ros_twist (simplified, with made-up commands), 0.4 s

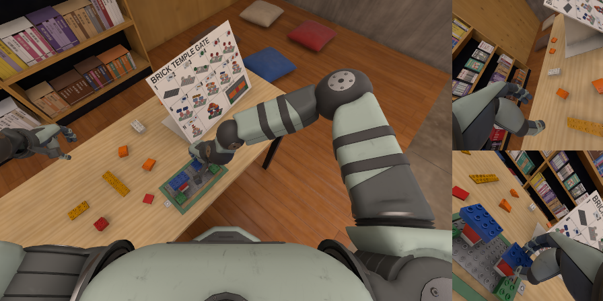R 403 90 807, -2 -1 -100, 72 70 -2, 26, tips 13 20 104, 21 58 105, 6 58 105, -8 37 47. L 382 444 938, 0 0 -100, -98 -18 0, 44, tips 12 -11 104, 20 -67 105, 6 -68 105, -8 -34 55. Base. Head 0 62. Camera 116 1 1423, 47 0 -88, 0 -100 0

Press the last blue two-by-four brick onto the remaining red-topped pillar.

right_twist: {linear: {x: -0.003, y: -0.002, z: -0.010}, angular: {x: 0.00, y: 0.00, z: 0.00}}
right_gripper: {position: 0.011}
right_thumb: {thumb_x: 0.003, thumb_y: 0.002, thumb_z: 0.000}
right_index: {index_x: 0.000, index_y: 0.000, index_z: 0.000}
right_middle: {middle_x: 0.000, middle_y: 0.000, middle_z: 0.000}
right_ring: {ring_x: 0.000, ring_y: 0.000, ring_z: 0.000}
left_twist: {linear: {x: 0.000, y: 0.000, z: 0.000}, angular: {x: 0.00, y: 0.00, z: 0.00}}
left_gripper: {position: 0.044}
left_thumb: {thumb_x: 0.000, thumb_y: 0.000, thumb_z: 0.000}
left_index: {index_x: 0.000, index_y: 0.000, index_z: 0.000}
left_middle: {middle_x: 0.000, middle_y: 0.000, middle_z: 0.000}
left_ring: {ring_x: 0.000, ring_y: 0.000, ring_z: 0.000}
cmd_vel: {linear: {x: 0.000, y: 0.000}, angular: {z: 0.000}}
head: {pan: 0.00, tilt: 0.00}
